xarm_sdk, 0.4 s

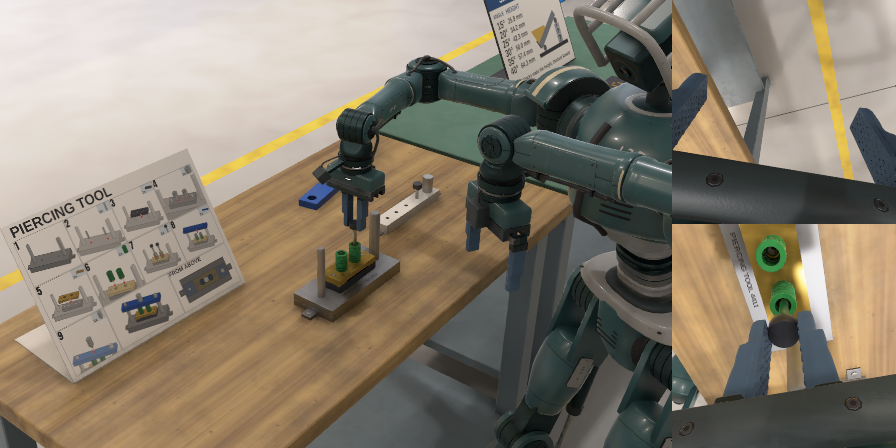R 447 -315 148, 0 0 -100, 49 -87 0, 22. L 400 116 299, 0 0 -100, 0 100 0, 110. Base. Camera 1055 1103 1052, -32 -80 -51, -93 37 0
right.set_servo_cartesian([447.2, -314.8, 147.5, 179.9, -0.2, 29.6])
right.set_gripper_position(167)
left.set_servo_cartesian([400.3, 116.2, 299.4, -180.0, 0.1, -179.9])
left.set_gripper_position(850)
base.move(0.0, 0.0, 0.0)

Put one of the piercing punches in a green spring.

right.set_servo_cartesian([447.4, -315.3, 118.4, 179.8, -0.3, 29.7])
right.set_gripper_position(3)
